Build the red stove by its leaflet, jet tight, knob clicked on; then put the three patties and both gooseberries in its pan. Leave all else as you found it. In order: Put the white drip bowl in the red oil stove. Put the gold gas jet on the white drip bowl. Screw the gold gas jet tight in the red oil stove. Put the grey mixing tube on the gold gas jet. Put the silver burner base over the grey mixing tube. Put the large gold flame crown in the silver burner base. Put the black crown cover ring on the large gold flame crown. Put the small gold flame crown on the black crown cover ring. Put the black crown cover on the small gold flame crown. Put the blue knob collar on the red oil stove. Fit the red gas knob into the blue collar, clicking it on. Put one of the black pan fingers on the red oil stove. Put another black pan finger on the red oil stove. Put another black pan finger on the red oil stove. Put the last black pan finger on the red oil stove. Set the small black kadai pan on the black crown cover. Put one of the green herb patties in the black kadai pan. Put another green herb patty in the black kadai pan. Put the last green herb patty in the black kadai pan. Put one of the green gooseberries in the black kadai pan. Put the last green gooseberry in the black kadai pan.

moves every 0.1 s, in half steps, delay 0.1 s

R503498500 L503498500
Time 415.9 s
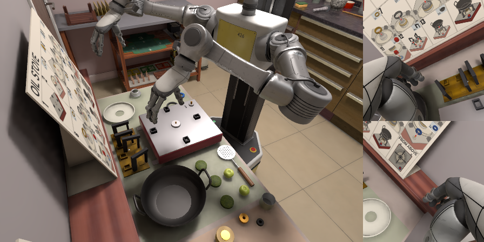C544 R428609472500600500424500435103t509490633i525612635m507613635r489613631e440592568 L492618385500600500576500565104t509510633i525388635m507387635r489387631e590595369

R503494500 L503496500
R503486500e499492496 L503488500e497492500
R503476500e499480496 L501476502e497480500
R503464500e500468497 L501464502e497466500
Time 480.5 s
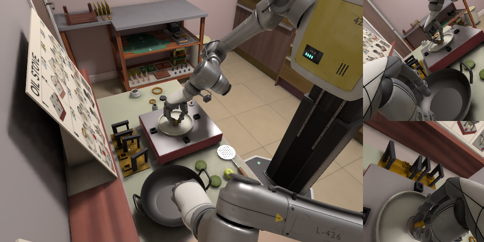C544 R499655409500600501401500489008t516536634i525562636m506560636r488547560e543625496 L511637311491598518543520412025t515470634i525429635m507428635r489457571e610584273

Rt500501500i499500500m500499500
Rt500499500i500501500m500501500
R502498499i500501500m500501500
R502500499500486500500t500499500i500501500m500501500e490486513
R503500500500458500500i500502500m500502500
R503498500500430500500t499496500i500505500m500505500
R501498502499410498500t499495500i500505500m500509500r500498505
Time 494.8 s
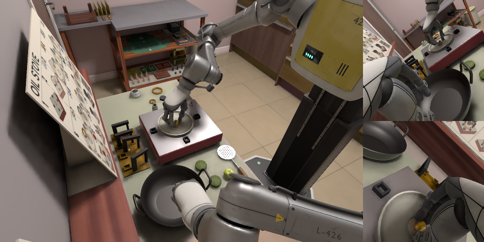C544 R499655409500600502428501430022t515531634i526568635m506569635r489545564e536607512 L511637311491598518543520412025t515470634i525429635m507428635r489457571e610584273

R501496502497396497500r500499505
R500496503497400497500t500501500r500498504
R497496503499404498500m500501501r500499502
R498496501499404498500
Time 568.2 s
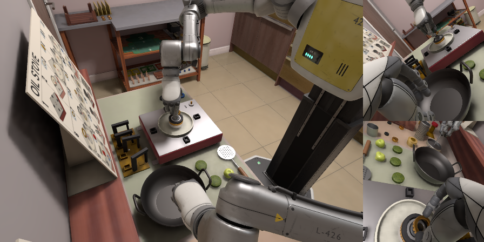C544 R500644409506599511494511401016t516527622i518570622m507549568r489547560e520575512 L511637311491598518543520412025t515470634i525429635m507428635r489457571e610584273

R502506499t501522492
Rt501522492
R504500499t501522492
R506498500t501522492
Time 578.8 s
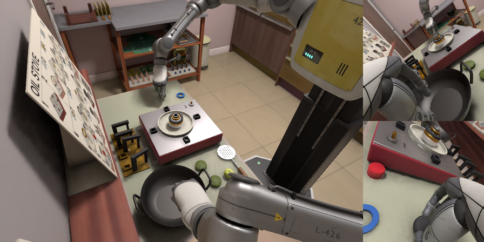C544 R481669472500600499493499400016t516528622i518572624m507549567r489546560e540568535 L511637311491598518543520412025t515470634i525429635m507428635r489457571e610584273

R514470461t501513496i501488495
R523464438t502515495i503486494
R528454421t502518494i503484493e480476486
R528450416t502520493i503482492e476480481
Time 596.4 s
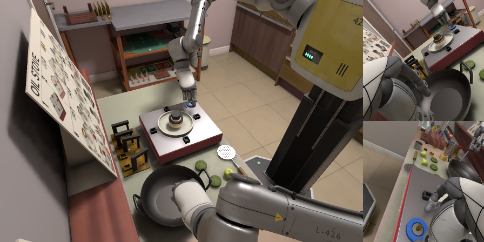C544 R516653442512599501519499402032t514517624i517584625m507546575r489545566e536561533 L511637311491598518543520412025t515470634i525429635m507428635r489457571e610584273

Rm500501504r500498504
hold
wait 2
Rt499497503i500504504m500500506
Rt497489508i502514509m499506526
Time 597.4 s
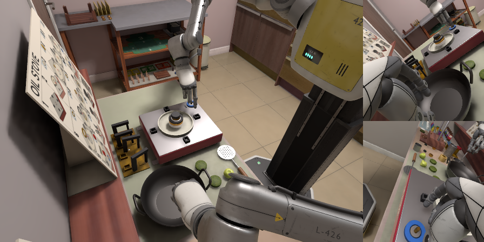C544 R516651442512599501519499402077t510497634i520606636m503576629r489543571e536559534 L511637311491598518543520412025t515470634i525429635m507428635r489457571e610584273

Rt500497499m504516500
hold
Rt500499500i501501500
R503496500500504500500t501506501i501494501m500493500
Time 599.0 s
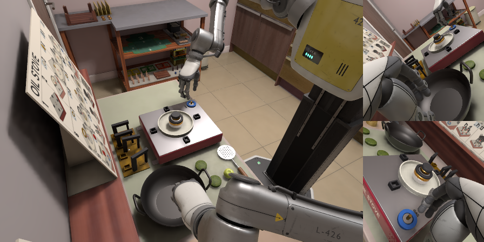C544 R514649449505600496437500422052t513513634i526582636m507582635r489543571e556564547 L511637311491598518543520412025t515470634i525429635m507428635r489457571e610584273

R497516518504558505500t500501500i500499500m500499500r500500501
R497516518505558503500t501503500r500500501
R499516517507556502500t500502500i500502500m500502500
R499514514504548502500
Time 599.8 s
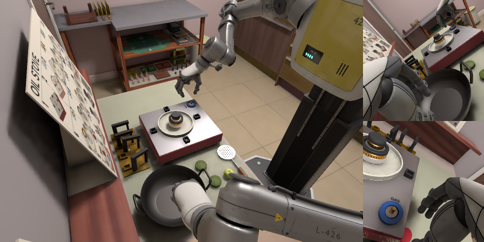C544 R513654455500600500402500480045t514520634i526581635m507581635r489543572e568594544 L511637311491598518543520412025t515470634i525429635m507428635r489457571e610584273

hold
hold
R503516500500502500500
R504536499
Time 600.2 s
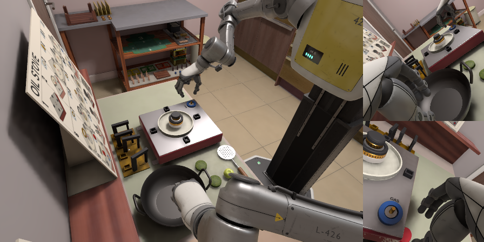C544 R513654455500600500402500480045t514520634i526581635m507581635r489543572e568594544 L511637311491598518543520412025t515470634i525429635m507428635r489457571e610584273

R504552499
R504556499
R504554499e511530488
R503546500
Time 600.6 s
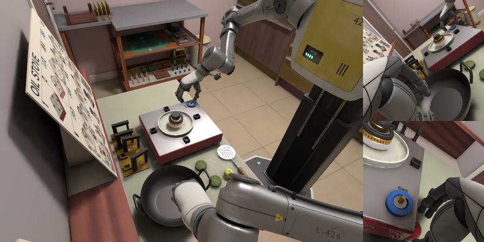C544 R513666455500600500402500481045t514520634i526581635m507581635r489543572e571601542 L511637311491598518543520412025t515470634i525429635m507428635r489457571e610584273

R503530500
R503518500
hold
hold
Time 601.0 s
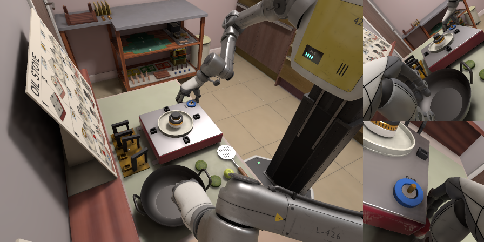C544 R513672455500600500402500481045t514520634i526581635m507581635r489543572e573605541 L511637311491598518543520412025t515470634i525429635m507428635r489457571e610584273

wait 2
Rt500502500i500499500m500498500
Rt501505500i500496500m500495500
hold
Rt501504500i500496500m500495500
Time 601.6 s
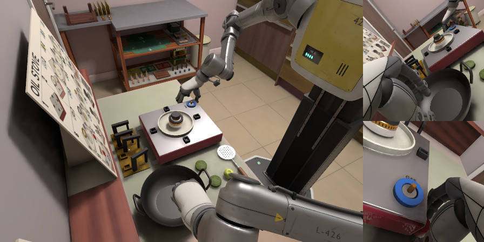C544 R513672455500600500402500481039t514523634i526578635m507578635r489543572e573605540 L511637311491598518543520412025t515470634i525429635m507428635r489457571e610584273

Rt501504500i500496500m500495500
Ri500496500m500495500
Rt501504500i500496500m500495500
Rt501504500i500496500m500499500
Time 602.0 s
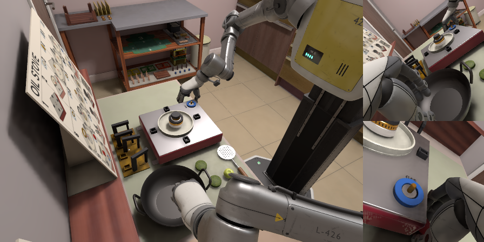C544 R513672455500600500402500481030t515527634i526574635m507573635r489543572e573605540 L511637311491598518543520412025t515470634i525429635m507428635r489457571e610584273

Rt500499500i500496500
Rt500501500i500501500m500499500
Rt501514497i499495499m500492498r500500498
Rt503526492i499490497m499488495r500500497
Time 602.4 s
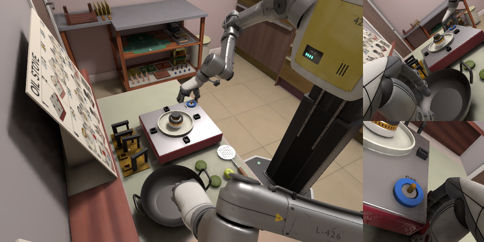C544 R513672455500600500402500481028t515528634i526572635m507572636r489543571e573605541 L511637311491598518543520412025t515470634i525429635m507428635r489457571e610584273

Rt503526492i498488497m499487495r500500497
Rt502526492i498487496m499486494r500500497
Rt502525492r500500497
Rt502526491i498487496m500486494r500500497
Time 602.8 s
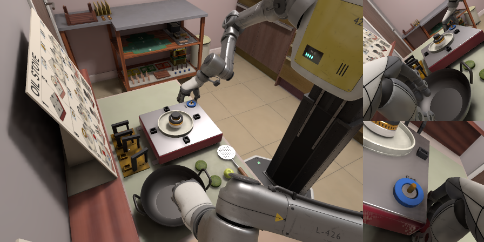C544 R513672455500600500402500481025t515530634i525571635m506571635r489543568e573605540 L511637311491598518543520412025t515470634i525429635m507428635r489457571e610584273

Rt502527491i498486496r500500497
Rt502528490m500485494r500501497
R503488500t502529490r500501497
R503474500t502529489i498485495r500501497
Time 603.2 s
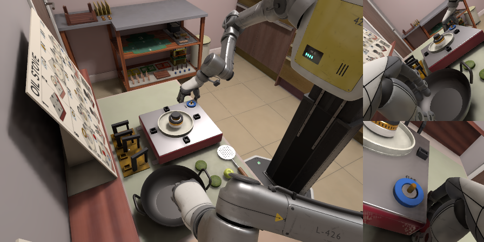C544 R513672455500600500402500481024t515530634i525571635m506571635r489544564e573605540 L511637311491598518543520412025t515470634i525429635m507428635r489457571e610584273

R502446499t502530489m500484494r500501498
R502420499500498500500t502530489r500501498
R502414496500488500500t502531489i498484495m500483493r500501499e463434518
R505426490500476500500t503534487i498483494m499482492r500502499
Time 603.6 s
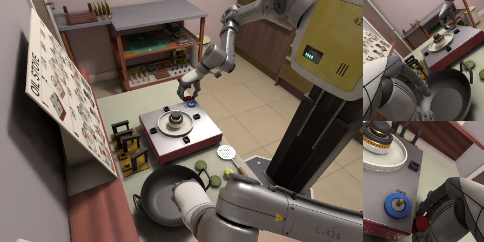C544 R513659455500600500402500480024t515530634i526571635m507571636r489545561e570599543 L511637311491598518543520412025t515470634i525429635m507428635r489457571e610584273

R505448485500458500500t503534487
R507468481500446500500t503534486
R506480479500438500500t503534486
R507484478499436498500t503534487
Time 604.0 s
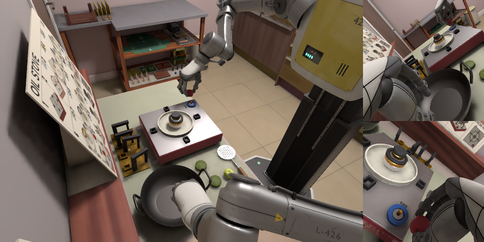C544 R514650452500600501414500450024t515530634i527570635m506571635r489547560e564583547 L511637311491598518543520412025t515470634i525429635m507428635r489457571e610584273

R507486478499438498500t503533487
R506490479499440498500t503533487
R506496479500438500500t503534487
R505498478499438498500t503534487
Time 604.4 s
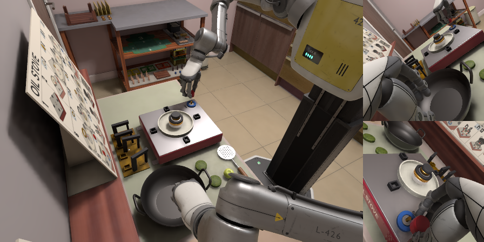C544 R515647447500600501445501417024t515530634i527570635m506571635r489547560e556567547 L511637311491598518543520412025t515470634i525429635m507428635r489457571e610584273

R505498478499440498500t503534486
R504498480497444500500t503534486
R505498485498456501500t503534486
R505500490500472500500t503533487
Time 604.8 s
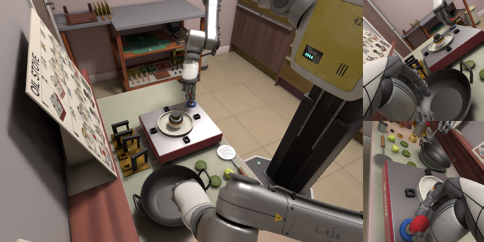C544 R515648443500600500484500401024t515530634i527570635m506571635r489547560e546557541 L511637311491598518543520412025t515470634i525429635m507428635r489457571e610584273

R503500495502486499500t503533487i496483494
Rt502533487
Rt502533487
Rt502533487
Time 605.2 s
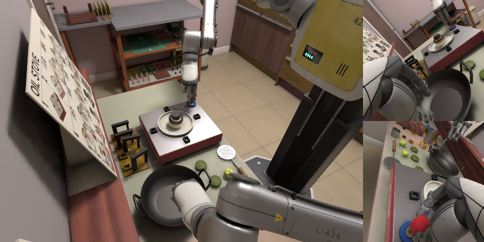C544 R516648442500600501493501400024t515530634i525570635m506571635r489547560e543555539 L511637311491598518543520412025t515470634i525429635m507428635r489457571e610584273

Rt502533487
R503502500t502533487
R504508499t502533487
R504510499499500498500t502533487
R503510500t502533487
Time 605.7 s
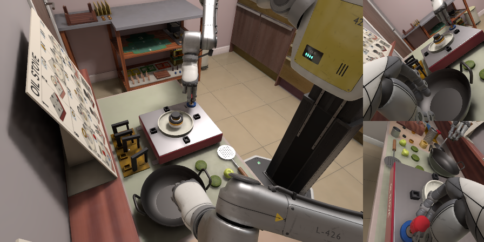C544 R516649442501600500493500400024t515530634i525570635m506571635r489547560e542556539 L511637311491598518543520412025t515470634i525429635m507428635r489457571e610584273

R503508500t502533487
R503506500t502533487
R503504500t502533487
R503502500t502533487
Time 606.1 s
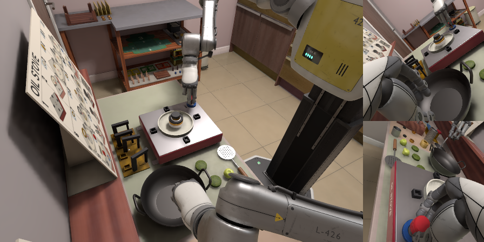C544 R516651442501600500493500400024t515530634i525570635m506571635r489547560e542557539 L511637311491598518543520412025t515470634i525429635m507428635r489457571e610584273

R503502500t502533487
R503502500t501533487
R503504500t501533487
R502506499t501533487
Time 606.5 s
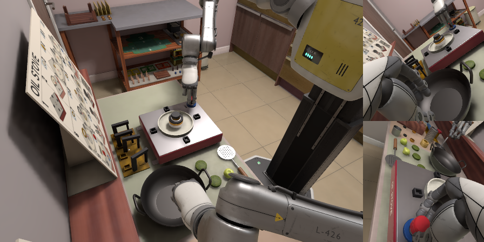C544 R516652442501600500493500400024t515530634i525570635m506571635r489547560e542558539 L511637311491598518543520412025t515470634i525429635m507428635r489457571e610584273

R502508499t501533487
R504506499t501533487
R504504499t501533487
Rt501533487
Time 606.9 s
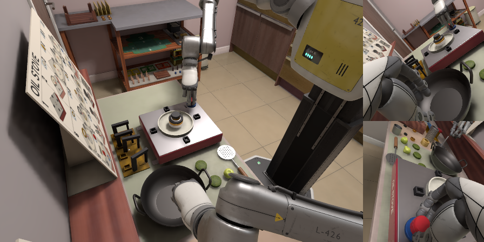C544 R516654442501600500493500400024t515530634i525570635m506571635r489547560e542560538 L511637311491598518543520412025t515470634i525429635m507428635r489457571e610584273

R503502500t501533487
Rt501533487
Rt501533487
Rt501533487
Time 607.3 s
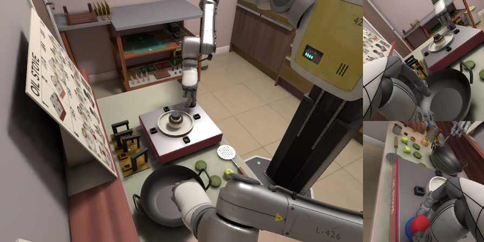C544 R516654442501600500493500400024t515530634i525570635m506571635r489547560e542560538 L511637311491598518543520412025t515470634i525429635m507428635r489457571e610584273

Rt500533487
Rt502540482i497479492m500479490
Rt503546478i497476491m499476489
Rt503547476i497476490m499476488
Rt503547476m499475488
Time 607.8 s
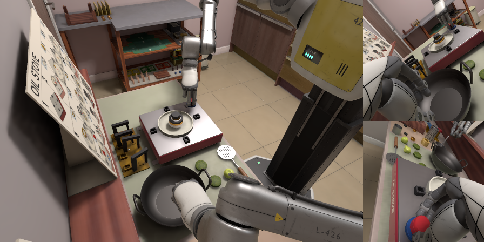C544 R516654442501600500493500400023t515530634i526570635m505570635r489547560e542560538 L511637311491598518543520412025t515470634i525429635m507428635r489457571e610584273

Rt503547476i496476490
Rt503547476
Rt503547476
R502500499t503547476
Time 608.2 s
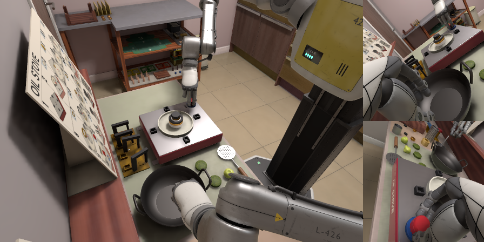C544 R516654442501600500493500400023t515530634i526570635m506570635r489547560e542560538 L511637311491598518543520412025t515470634i525429635m507428635r489457571e610584273

R502504499t503547476
R503510500t503547476
R503516500t503547476
R503520500t503547476m499476488
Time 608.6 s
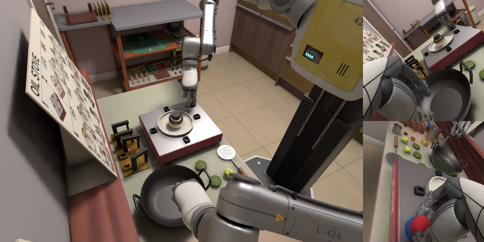C544 R516654442500600500493500400023t515530634i526570635m506570635r489547560e542561538 L511637311491598518543520412025t515470634i525429635m507428635r489457571e610584273

R503524500t507548475i497477491
R503528500t507548475
R503530503t507548475
R503530503t507549475
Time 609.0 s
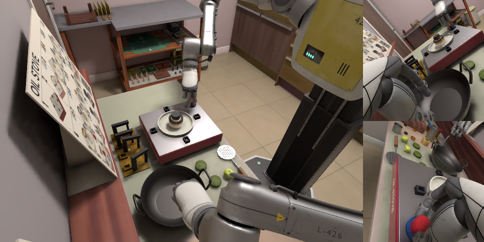C544 R516655441500600500493500400023t515529634i527568634m506569634r489547560e542562538 L511637311491598518543520412025t515470634i525429635m507428635r489457571e610584273

R503532503t507549475
Rt507549475
R503534503t507549475
Rt507549475
Rt507550475
Rt507550476
Rt507550476
Rt507550475
R498502501500500500500t507550475
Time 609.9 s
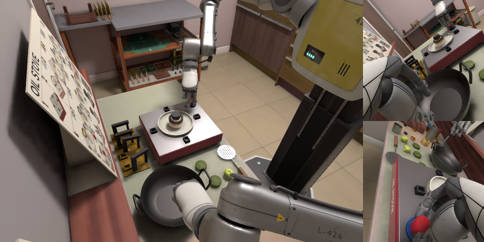C544 R516656441500600499493499400023t515528634i527567633m506568633r489547560e542562538 L511637311491598518543520412025t515470634i525429635m507428635r489457571e609584273

R501508502502500499500t507550475
R504514502502500499500t507549476
R505504503t507550475
R504498502t507549475
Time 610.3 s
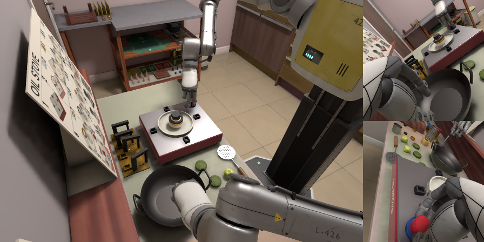C544 R516655441500600499493499400023t515528634i527567634m506568634r489547560e542562538 L511637311491598518543520412025t515470634i525429635m507428635r489457571e610584273

R504498502502500499500t507549476
Rt507549476
Rt507549476
Rt507548475m500477488
